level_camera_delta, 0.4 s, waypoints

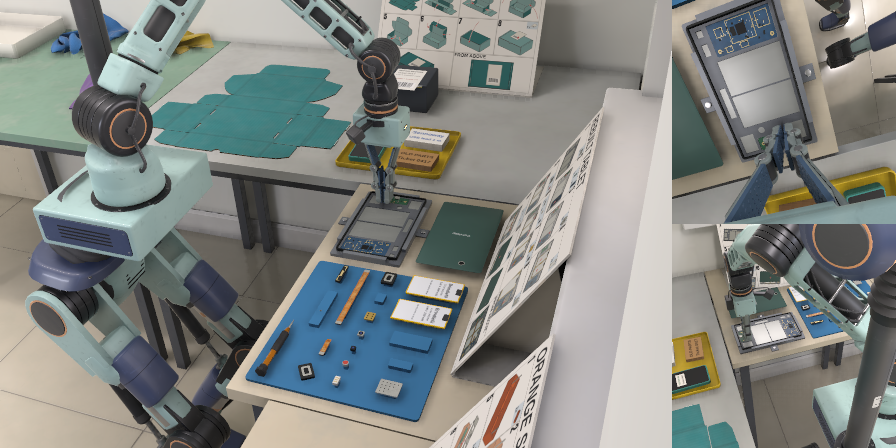R 34 827 1297, -1 100 -1, -92 0 40, 4. Base. Camera 1642, -4 57 82, 100 8 0

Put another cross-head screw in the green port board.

R501505501501502498502
